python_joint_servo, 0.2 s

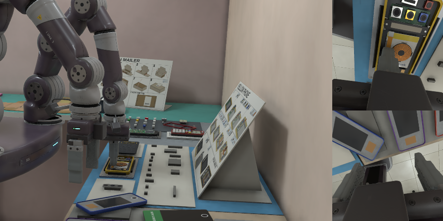R joints 7 7 8 125 0 40 -7, 353 -225 123, 0 0 -100, 0 -100 0, 94. L joints -7 16 15 136 -2 13 109, 307 160 23, 0 1 -100, 99 16 1, 0. Torso joints 662. Base. Camera 694 -1142 455, -17 97 -19, 98 18 5
right.servo_j([0.122, 0.129, 0.140, 2.180, 0.000, 0.694, -0.122])
right.gripper.move(0.094)
left.servo_j([-0.121, 0.276, 0.260, 2.381, -0.042, 0.223, 1.896])
left.gripper.move(0.000)
torso.move(0.662)
base.move(0.000, 0.000, 0.000)

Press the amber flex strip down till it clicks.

right.servo_j([0.121, 0.129, 0.138, 2.179, 0.000, 0.697, -0.121])
left.servo_j([-0.120, 0.281, 0.262, 2.380, -0.029, 0.222, 1.882])
